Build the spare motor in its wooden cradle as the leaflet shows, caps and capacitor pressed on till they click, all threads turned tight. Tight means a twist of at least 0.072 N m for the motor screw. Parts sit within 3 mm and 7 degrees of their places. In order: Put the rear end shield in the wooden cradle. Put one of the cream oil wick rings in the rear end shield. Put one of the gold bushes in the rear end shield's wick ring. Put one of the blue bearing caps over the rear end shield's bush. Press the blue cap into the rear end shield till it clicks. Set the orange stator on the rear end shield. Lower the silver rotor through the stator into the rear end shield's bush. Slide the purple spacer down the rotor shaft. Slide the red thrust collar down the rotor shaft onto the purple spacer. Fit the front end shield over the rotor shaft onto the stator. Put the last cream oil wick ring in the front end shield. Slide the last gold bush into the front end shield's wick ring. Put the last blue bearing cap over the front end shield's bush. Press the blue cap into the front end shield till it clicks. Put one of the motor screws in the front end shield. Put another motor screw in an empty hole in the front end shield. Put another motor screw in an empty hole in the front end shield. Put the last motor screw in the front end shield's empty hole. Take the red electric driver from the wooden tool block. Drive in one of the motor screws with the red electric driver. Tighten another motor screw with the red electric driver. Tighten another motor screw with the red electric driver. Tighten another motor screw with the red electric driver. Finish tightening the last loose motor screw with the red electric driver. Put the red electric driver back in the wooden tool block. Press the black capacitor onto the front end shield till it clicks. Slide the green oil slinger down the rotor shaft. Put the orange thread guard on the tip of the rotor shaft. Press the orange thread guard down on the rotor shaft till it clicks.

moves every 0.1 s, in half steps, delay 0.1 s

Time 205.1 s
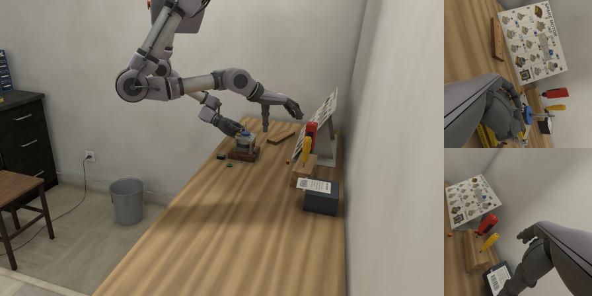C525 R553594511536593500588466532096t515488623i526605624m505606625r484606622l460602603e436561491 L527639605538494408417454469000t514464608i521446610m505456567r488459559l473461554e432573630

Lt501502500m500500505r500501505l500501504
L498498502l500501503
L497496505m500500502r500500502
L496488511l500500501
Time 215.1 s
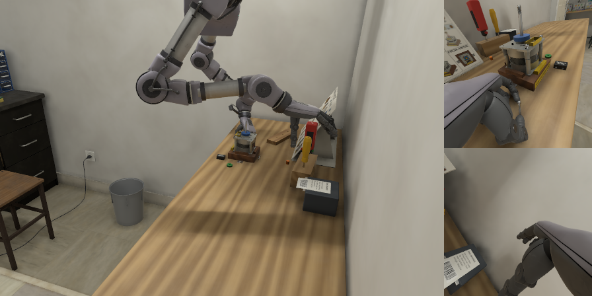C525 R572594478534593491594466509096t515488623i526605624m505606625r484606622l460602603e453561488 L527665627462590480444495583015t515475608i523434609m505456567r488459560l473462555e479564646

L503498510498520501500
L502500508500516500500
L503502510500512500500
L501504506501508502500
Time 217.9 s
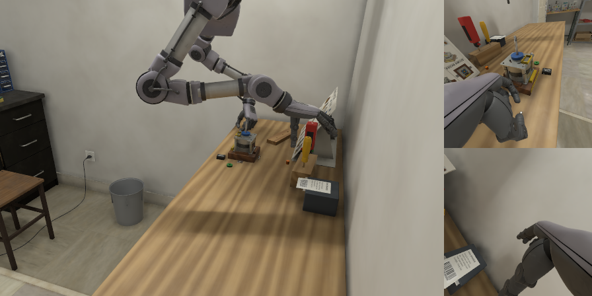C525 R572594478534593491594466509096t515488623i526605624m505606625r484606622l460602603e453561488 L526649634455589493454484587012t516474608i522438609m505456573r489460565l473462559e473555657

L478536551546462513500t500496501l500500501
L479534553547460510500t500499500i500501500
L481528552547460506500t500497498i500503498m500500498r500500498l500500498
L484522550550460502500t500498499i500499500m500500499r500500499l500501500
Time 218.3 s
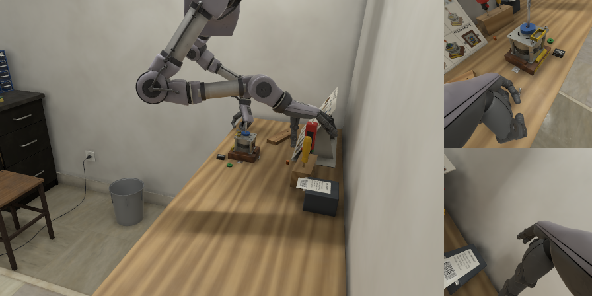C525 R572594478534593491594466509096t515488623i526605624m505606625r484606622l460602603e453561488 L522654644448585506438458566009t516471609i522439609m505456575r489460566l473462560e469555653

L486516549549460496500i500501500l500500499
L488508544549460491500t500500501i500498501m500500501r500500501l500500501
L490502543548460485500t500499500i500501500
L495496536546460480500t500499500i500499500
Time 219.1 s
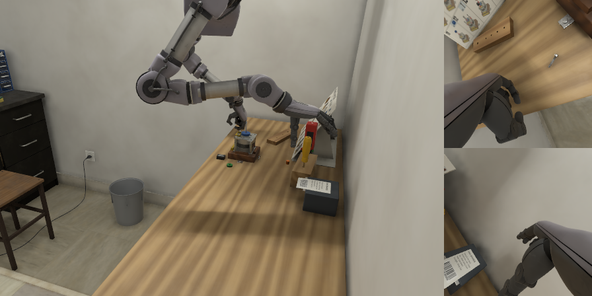C525 R572594478534593491594466509096t515488623i526605624m505606625r484606622l460602603e453561488 L520655661454583530412454490006t516469608i522439609m505456574r489460566l473462560e456555637

L520464450525482446500
L521464421517490443500
L515470395504498449500
L507482383493504459500
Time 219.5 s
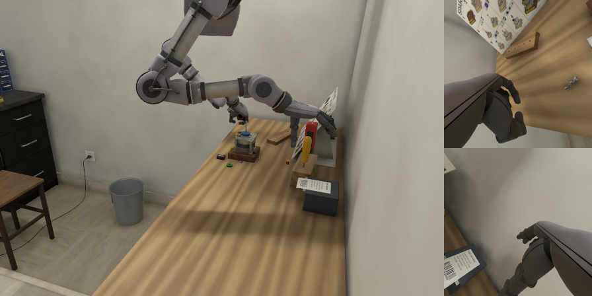C525 R572594478534593491594466509096t515488623i526605624m505606625r484606622l460602603e453561488 L525647652480589541405492472006t516469608i522438609m505456574r489460566l473462560e448552624

L500496391487506469500
L494512411487508478500
L496534451
L497552479
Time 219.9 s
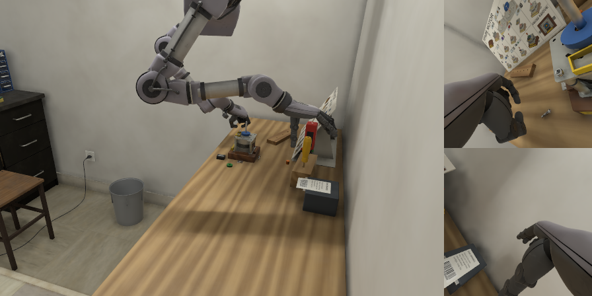C525 R572594478534593491594466509096t515488623i526605624m505606625r484606622l460602603e453561488 L526647630504593535404513475006t516469608i522438609m505456574r489460566l473462560e444549613

L500552496497500499500
L500540500
L498520501
hold
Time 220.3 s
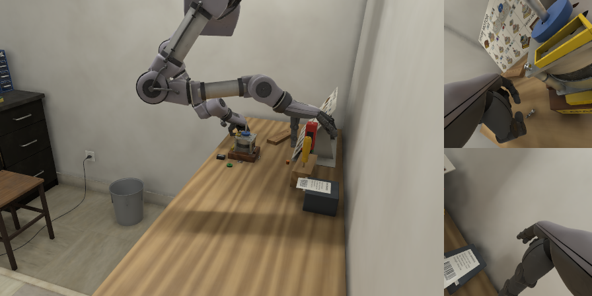C525 R572594478534593491594466509096t515488623i526605624m505606625r484606622l460602603e453561488 L526655628505594534404514475006t516469608i522438609m505456574r489460566l473462560e447553614

hold
hold
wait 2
L505512502
L509524505
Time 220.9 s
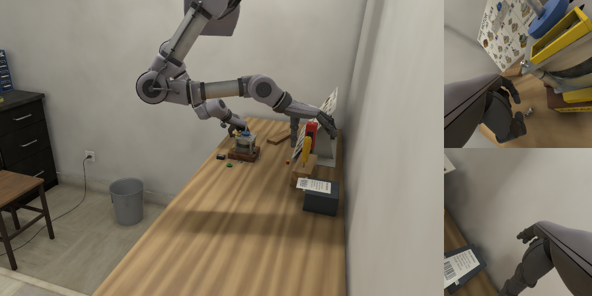C525 R572594478534593491594466509096t515488623i526605624m505606625r484606622l460602603e453561488 L526657628504594534404514475006t516469608i522438609m505456574r489460566l473462560e448554615

L512532505
L505530506
L504528507
L502524508
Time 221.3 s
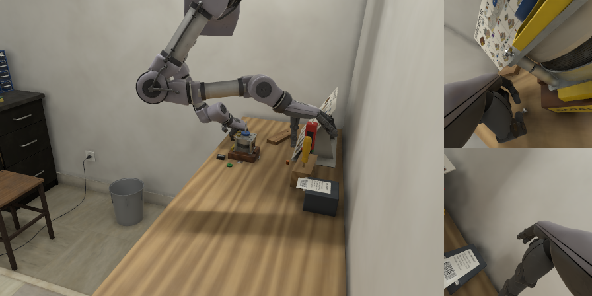C525 R572594478534593491594466509096t515488623i526605624m505606625r484606622l460602603e453561488 L527662629505594534404514475006t516469608i522438609m505456574r489460566l473462560e452557616

L501518506
L500512504
L502506504
hold
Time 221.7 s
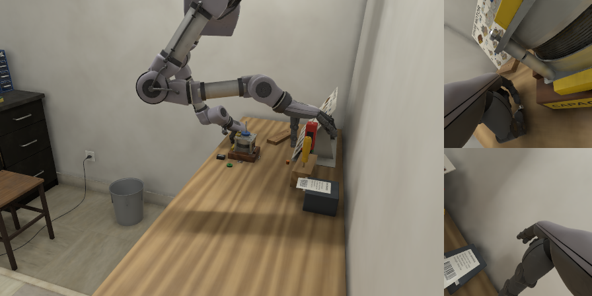C525 R572594478534593491594466509096t515488623i526605624m505606625r484606622l460602603e453561488 L528666631505594534404514475006t516469608i522438609m505456574r489460566l473462560e455559617

hold
Lt500499500i500501500
Lt500496500i500504500
hold
Lt500496500i500504500
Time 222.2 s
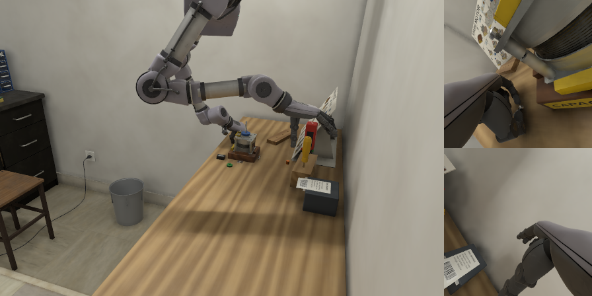C525 R572594478534593491594466509096t515488623i526605624m505606625r484606622l460602603e453561488 L528666631504594534404514475003t515467608i522441609m505456574r489460566l473462560e455559617

Li500504500
Lt500498500i500504500
Lt500497500i500505500
Lt500497500i500505500
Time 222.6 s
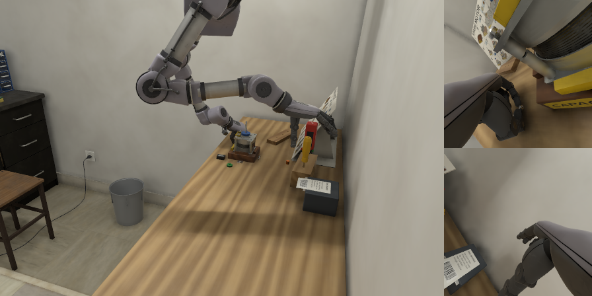C525 R572594478534593491594466509096t515488623i526605624m505606625r484606622l460602603e453561488 L528666631504594534404514475000t516463608i522446609m505456574r489460566l473462560e455559617

Lt500496500
L499502498t500501500i500500501
Lt501499499i500502499m500500499r500500499l500500499
Lt501497498i500504497m500500497r500500497l500500497
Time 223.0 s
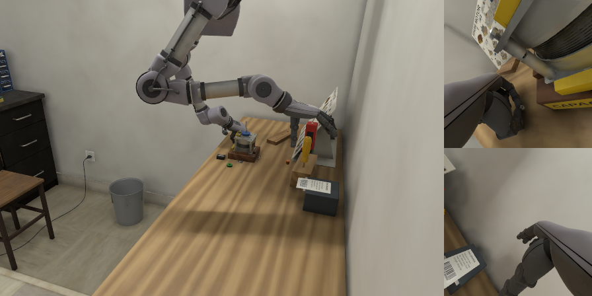C525 R572594478534593491594466509096t515488623i526605624m505606625r484606622l460602603e453561488 L528666631505594534404514475000t515462608i521448610m505456574r489460566l473462560e455559617

hold
Lt501496499m500500497r500500497l500500497
Lm500500497r500500497l500500498
Lm500500497l500500498
Lm500500497r500500497l500500498
L500500500t501495497i500505497m500500497l500499498
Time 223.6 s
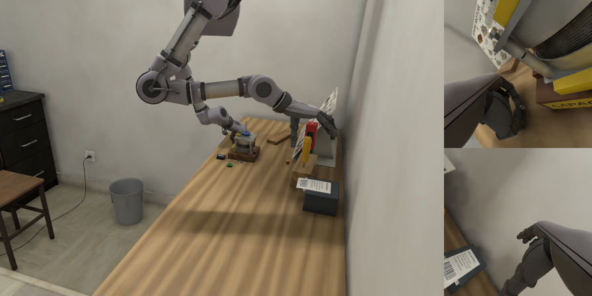C525 R572594478534593491594466509096t515488623i526605624m505606625r484606622l460602603e453561488 L528666631505594534404514475000t515462608i521448609m505456568r489460560l473462555e455559617

L500498500t501491496i499509495m500500497r500499498
L500494500t501490495i499510494m500500497r500499498l500499499
L500490500t501494497i499507496r500499498l500499498
L498486501t503497498i500504497m500499498r500499498
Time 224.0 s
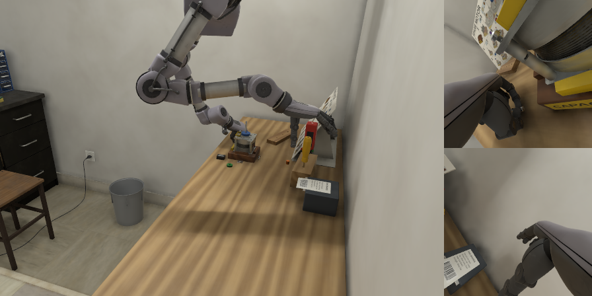C525 R572594478534593491594466509096t515488623i526605624m505606625r484606622l460602603e453561488 L528665631504594534404514475000t513460607i521450609m505456565r488459558l473461553e454558617

L500482500t503498499i500503498m500499499r500499499l500499499
L500476500498500501500m500500501r500499500
L502470499493500504500r500500501l500500501
L502466499485502505500
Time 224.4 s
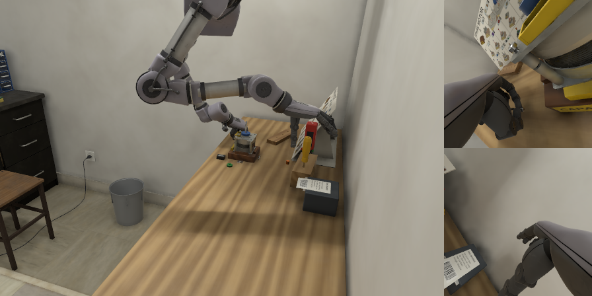C525 R572594478534593491594466509096t515488623i526605624m505606625r484606622l460602603e453561488 L527661631504594533404513475000t514460607i521450609m505456564r488458557l472460552e452557617

L505470497478504509500
L505476497476504510500
L508478494473504509500m500500501r500500501l500500501
L508480494475504508500m500500502r500500502
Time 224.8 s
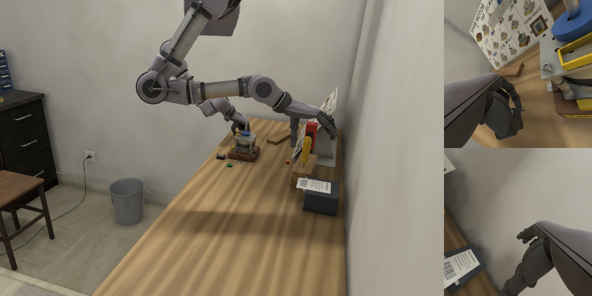C525 R572594478534593491594466509096t515488623i526605624m505606625r484606622l460602603e453561488 L528655630499598518403503476000t514460607i521450609m505456565r488458558l472461553e448553618

L507484492478504509500r500501502l500501501
L506488490478504509500m500500502l500501501
L505490488478504509500r500501501l500501502
L505490488478504509500m500500502r500500501
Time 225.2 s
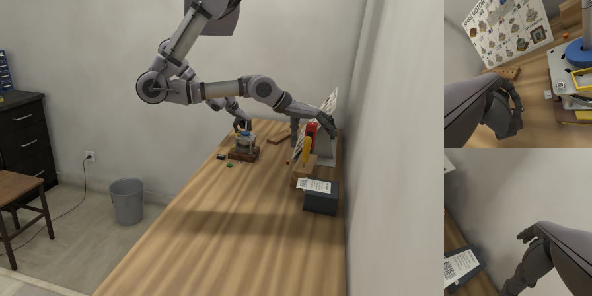C525 R572594478534593491594466509096t515488623i526605624m505606625r484606622l460602603e453561488 L530652627494600500402494479000t514460607i521450609m505456567r488459560l473462554e447552614

L509486487470504512500
L514482480459508516500r500500501
L519478475447510519500
L520476472442510522500t503498499m500500499
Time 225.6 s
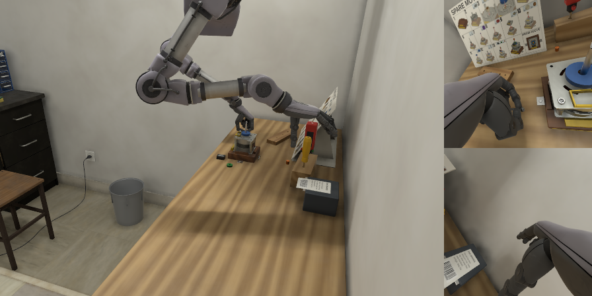C525 R572594478534593491594466509096t515488623i526605624m505606625r484606622l460602603e453561488 L531649623484596477403481486000t514460607i521450609m505456569r489459561l473462555e448552621

L520476472442510522500
L519476471442510522500
L520478472442510522500t502497499m500500501
L520478472443510524500
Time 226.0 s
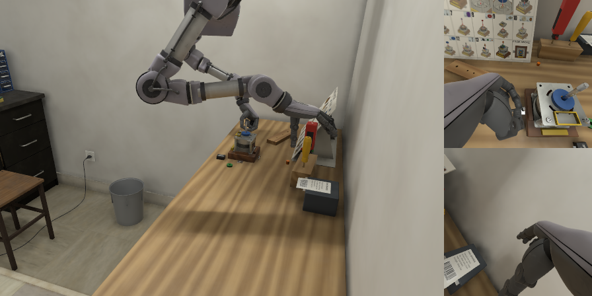C525 R572594478534593491594466509096t515488623i526605624m505606625r484606622l460602603e453561488 L535643615468576444407465504000t515461608i521450609m505456568r489459561l473462555e457553643

L519480475443508524500
L520480472442508522500
L520482472443508521500
L519484471445508520500
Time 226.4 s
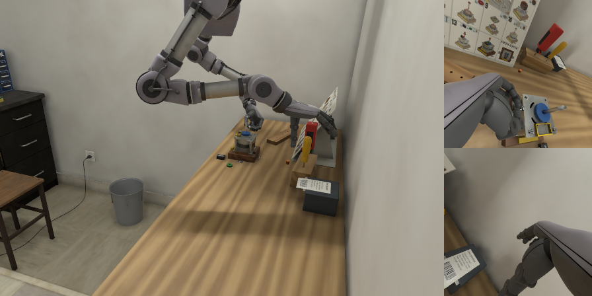C525 R572594478534593491594466509096t515488623i526605624m505606625r484606622l460602603e453561488 L538638608455543422413458527000t515461608i521450609m505456569r489459561l473462555e472557653

L517486472450508520500
L516486474453508518500
L515490475461506515500
L512498479469506513500
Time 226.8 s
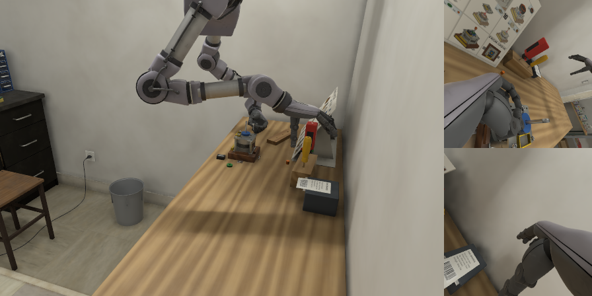C525 R572594478534593491594466509096t515488623i526605624m505606625r484606622l460602603e453561488 L541633602446505416422460548000t515461608i521450609m505456569r489459561l473462555e489567647

L507508483478504509500
L505514491486502507500
L502514495493502504500m500500499r500500499l500500499
L501508497m500500498l500499499
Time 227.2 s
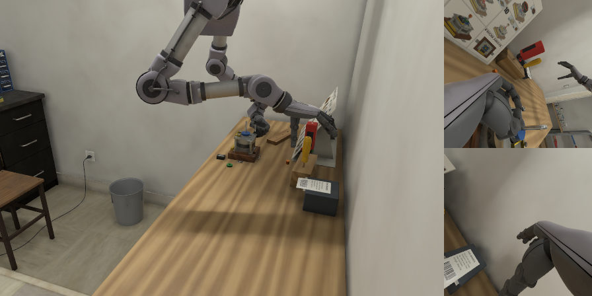C525 R572594478534593491594466509096t515488623i526605624m505606625r484606622l460602603e453561488 L542634599445492417424462554000t515461608i521450609m505456569r489459561l473462555e496570643

Lr500499498
Lm500500498l500499499
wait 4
L499500503
hold
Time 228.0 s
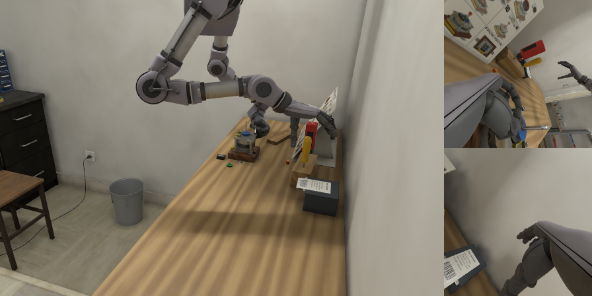C525 R572594478534593491594466509096t515488623i526605624m505606625r484606622l460602603e453561488 L542635599445492417425463554000t515461608i521450609m505456566r488458559l472461554e498571642

hold
hold
hold
L501504497503500501500
L500508496506500504500
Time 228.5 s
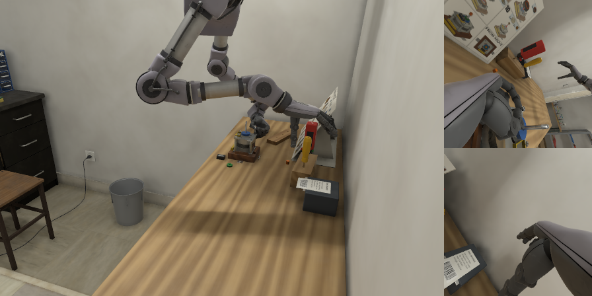C525 R572594478534593491594466509096t515488623i526605624m505606625r484606622l460602603e453561488 L542635599445492417425462554000t515461608i521450609m505456566r488458559l472461554e498571642

L500510496508500503500
L499508498
L500508500
L500506500
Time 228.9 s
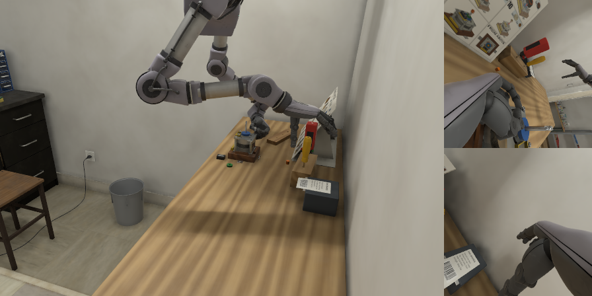C525 R572594478534593491594466509096t515488623i526605624m505606625r484606622l460602603e453561488 L542637599445494417425459553000t515461608i521450609m505456566r488458559l472461554e498571641

L500506500
L500504500
L500506500
L500510500
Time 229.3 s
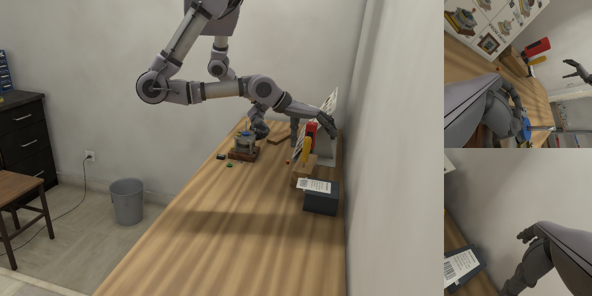C525 R572594478534593491594466509096t515488623i526605624m505606625r484606622l460602603e453561488 L542638599445494417425459553000t515461608i521450609m505456566r488458559l472461554e499571640

L500512500
L500508500
L500504500
L500502500
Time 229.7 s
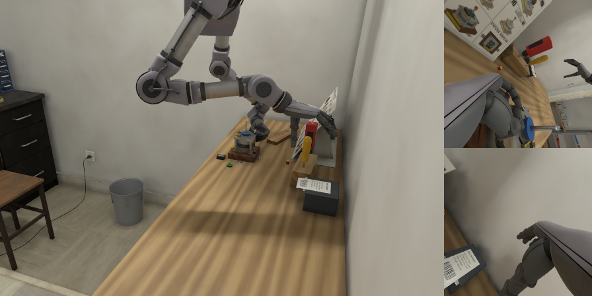C525 R572594478534593491594466509096t515488623i526605624m505606625r484606622l460602603e453561488 L542640599445494417425459553000t515461608i521450609m505456566r488458559l472461554e501572640

hold
hold
Lt502498499i500502498
L500500500499500498500t500499500i500501500
Lt500501500i500499500
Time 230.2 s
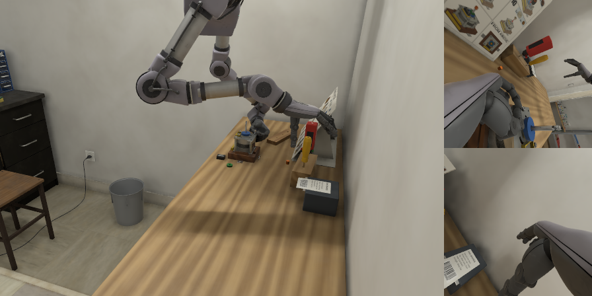C525 R572594478534593491594466509096t515488623i526605624m505606625r484606622l460602603e453561488 L542640599445494417425459553000t515461608i521449609m505456566r488458559l472461554e501572639

hold
Lt500501500i500499500
Lt500502500i500498500
Lt500504500i500495500m500500501r500500501l500500501
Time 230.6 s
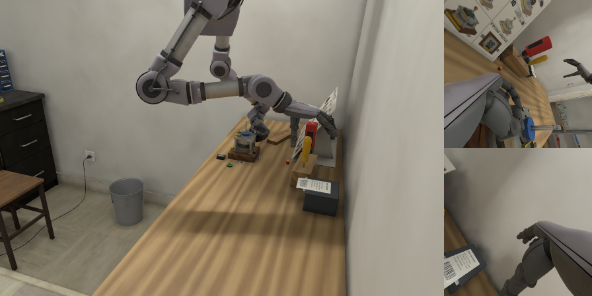C525 R572594478534593491594466509096t515488623i526605624m505606625r484606622l460602603e453561488 L542640599445494417425460553000t515462608i521448610m505456566r488458559l472461554e501572639

L500500500501500502500t500508500i501491500m500500504r500501504l500501503
Lt501506500m500500506r500501505l500501504
Lm500500505r500501505l500501504
L501498502t500500501i500498500m500500504r500501503l500501503
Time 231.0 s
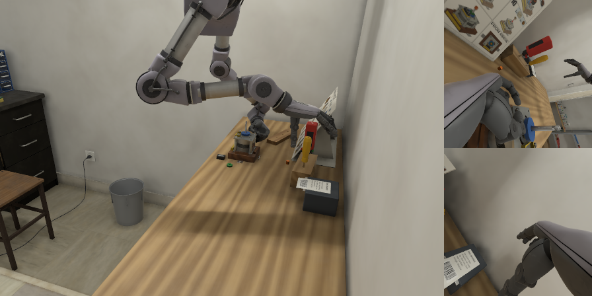C525 R572594478534593491594466509096t515488623i526605624m505606625r484606622l460602603e453561488 L542640599445494417425459553006t515469608i522440609m505456570r489459562l473461556e501572639

L503496505
L507488510
L508480512r500500501
L509474513
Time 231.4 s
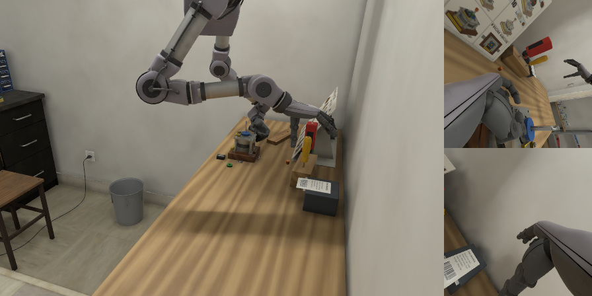C525 R572594478534593491594466509096t515488623i526605624m505606625r484606622l460602603e453561488 L543639600445494417425459553007t515469609i522438610m505456574r489460565l473462559e501571640

L506474513
L504482509
hold
hold
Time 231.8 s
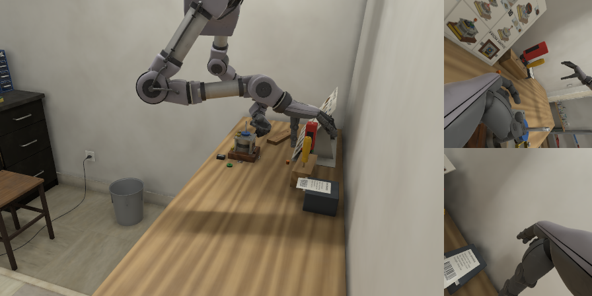C525 R572594478534593491594466509096t515488623i526605624m505606625r484606622l460602603e453561488 L544634602445495417425459553007t515469609i522438610m505456574r489460566l473462559e498570644

hold
L500482500t500503500i500496500
L502464499t500507499i501493500
L501454502t500510500i501490500
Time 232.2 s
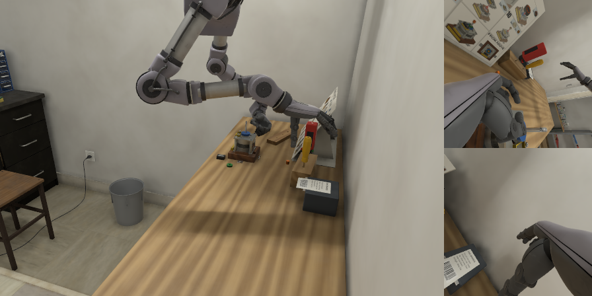C525 R572594478534593491594466509096t515488623i526605624m505606625r484606622l460602603e453561488 L544631602444495417425459553011t515472609i523435609m505456574r489460566l473462559e495569646

L500452500t500509501i501492500
L500460500t500505500
L500470500
L500484500
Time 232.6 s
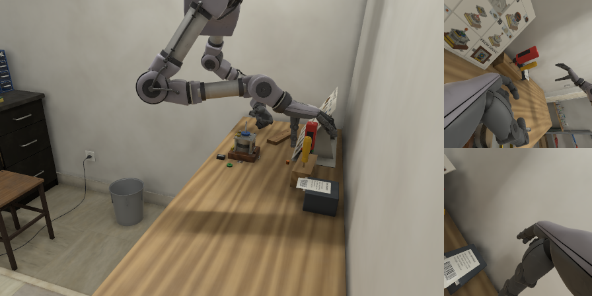C525 R572594478534593491594466509096t515488623i526605624m505606625r484606622l460602603e453561488 L544623602444495417425459553023t515480609i523427610m505456574r489460566l473462559e491566650

L500494500
hold
hold
B499500497
B497501490
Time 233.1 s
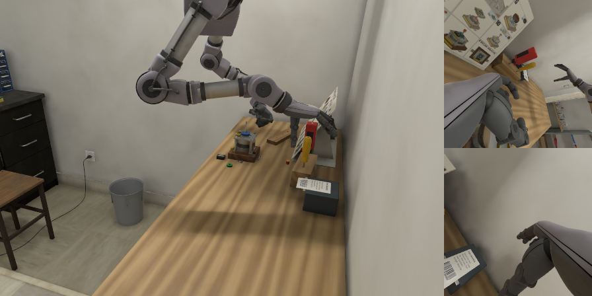C525 R572594478534593491594466509096t515488623i526605624m505606625r484606622l460602603e452561488 L544622602445494417425459553023t515480608i523427610m505456574r489460566l473462559e490565651

B495502478
B492503465
B489504454
B486505444
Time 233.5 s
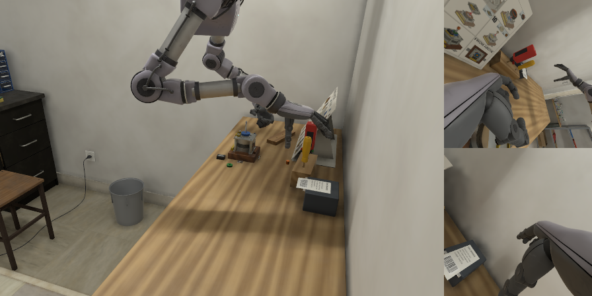C525 R564594474534593488594466502096t515488623i526605624m505606625r484606622l460602603e444561494 L545622599439494421429459558023t515480608i523427610m505456574r489460566l473462559e495565652

B484506435
B483507427
B482508422
B481508418
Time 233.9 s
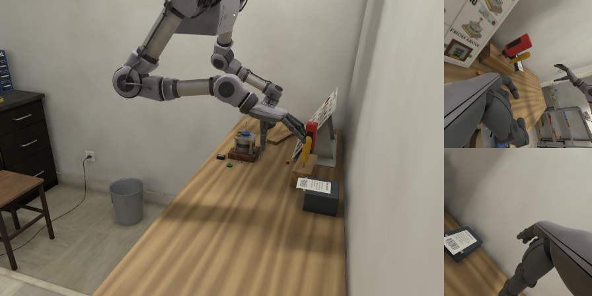C525 R544594466531593483593466486096t515488623i526605624m505606625r484606622l460602603e431561504 L546622593427494432440459569023t515480608i523427610m505456574r489460566l473462559e505565653

B480508417
B480508418
B481508420
B482508425
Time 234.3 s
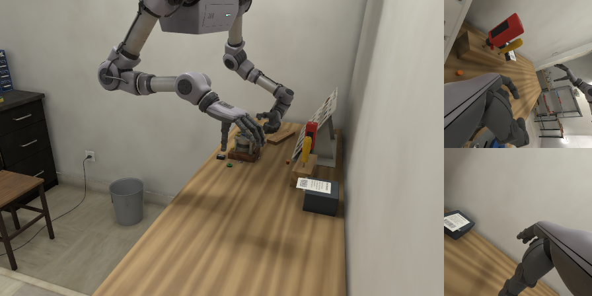C525 R514594461527593476587466465096t515488623i526605624m505606625r484606622l460602603e413561524 L546622584413494451457459581023t515480608i523427610m505456574r489460566l473462559e520565652

B484507431
B485506438
B488504448
B490503458
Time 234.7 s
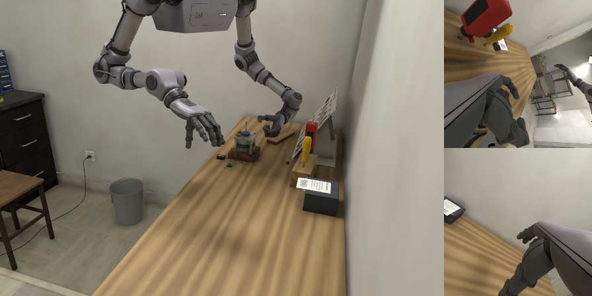C525 R488594463521593471578466448096t515488623i526605624m505606625r484606622l460602603e402561545 L544622577405494470475459588023t515480608i523427610m505456574r489460566l473462559e532565649

B493503468
B495502481
hold
hold
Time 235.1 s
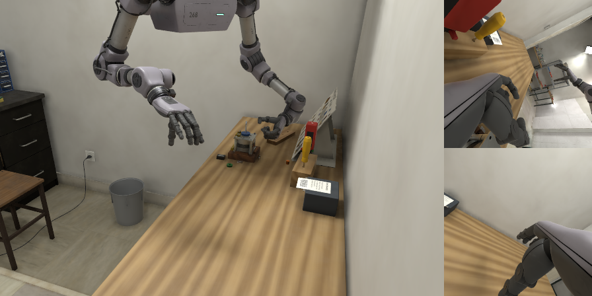C525 R476594465518593469573466441096t515488623i526605624m505606625r484606622l460602603e398561556 L543622573402494479483459590023t515480608i523427610m505456574r489460566l473462559e538565646

hold
hold
hold
L503504503499504491500
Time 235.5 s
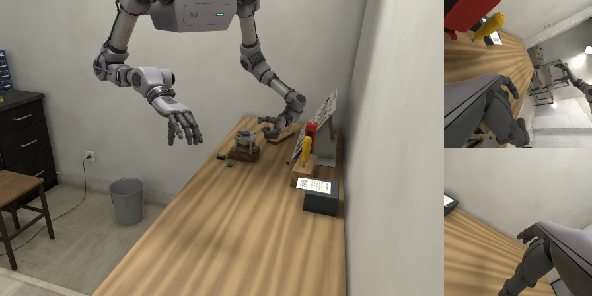C525 R476594465518593469573466441096t515488623i526605624m505606625r484606622l460602603e398561556 L543622573402494479483459590023t515480608i523427610m505456574r489460566l473462559e538565646

L506510506496508482500
L509520510492514474500
L509532512491518467500
L510540512490522458500
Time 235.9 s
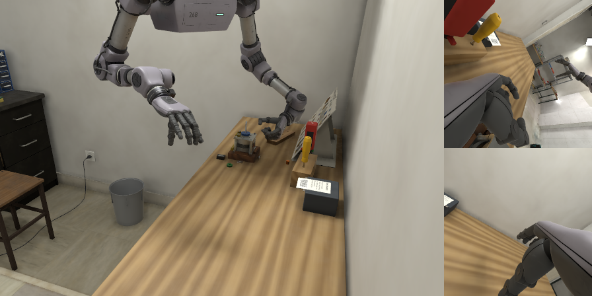C525 R476594465518593469573466441096t515488623i526605624m505606625r484606622l460602603e398561556 L544624575401504484484464592023t515480608i523427610m505456574r489460566l473462559e539565646

L510546514488524451500
L511550517487524448500
L509550516487524448500
L509550516488526449500
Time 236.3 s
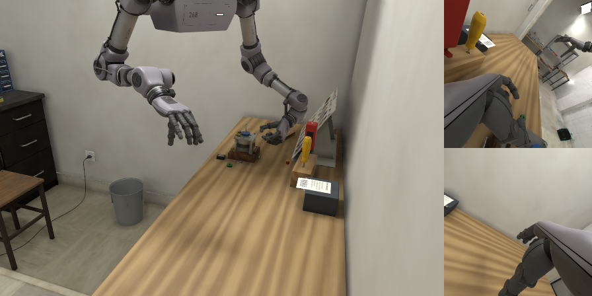C525 R476594465518593469573466441096t515488623i526605624m505606625r484606622l460602603e398561556 L546635578406535498489476597024t515480608i523427610m505456574r489460566l473462559e538566643

L508550518489526447500
L507548517488524449500
L507548517490524452500
L505544515490522456500
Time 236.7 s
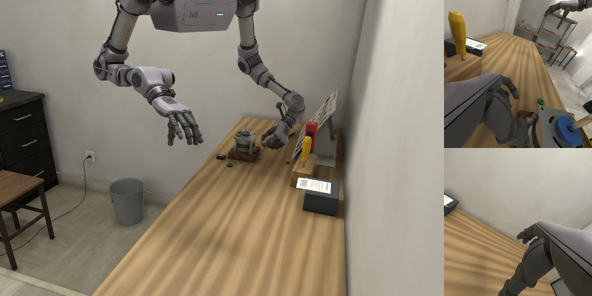C525 R476594465518593469573466441096t515488623i526605624m505606625r484606622l460602603e398561556 L549646582425566509500487599024t515480608i523427610m505456574r489460566l473462559e534567643

L504538512490518462500
L502532513492514469500
L501526509494512475500
L501520504497510480500
